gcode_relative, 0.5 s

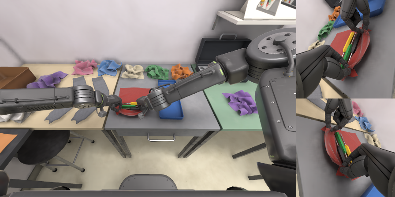R 442 31 815, 0 0 -100, 80 60 0, 0, tips 13 35 103, 14 47 104, 6 38 53, -8 36 47, -19 35 43. L 447 159 816, 0 0 -100, -78 63 0, 0, tips 12 -35 103, 14 -47 104, 6 -38 53, -8 -36 47, -18 -35 43. Base. Head 0 49. Camera 132 1 1270, 66 0 -75, 0 -100 0

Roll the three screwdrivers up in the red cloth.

T1 G91 G1 X9.1 Y-2.3 Z6.8 A-0.1 B8.8 C0.5 S0.0
T2 G91 G1 X8.9 Y1.4 Z6.7 A0.2 B8.6 C-0.7 S0.0
